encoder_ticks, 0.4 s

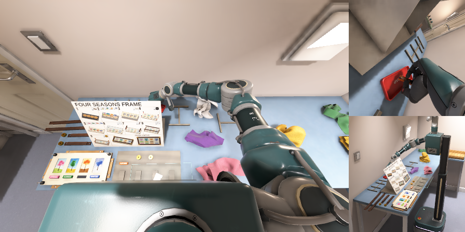R joints 68 12 -106 65 106 -27 -68, 567 123 824, 30 5 -95, -17 99 0, 1, tips 18 34 106, 19 57 108, 7 45 64, -10 42 57, -22 41 52. Torso joints 792. Base. Head 0 62. Camera 119 -2 1494, 47 0 -88, 0 -100 0
2826,2186,845,2783,3249,1738,1271,1,18,34,106,19,57,108,7,45,64,-10,42,57,-22,41,52,792,0,0,2048,2048,2753

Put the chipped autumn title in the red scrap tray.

2778,2151,873,2711,3257,1734,1215,0,18,37,105,19,52,106,7,45,64,-10,42,57,-21,40,52,792,0,0,2048,2048,2753
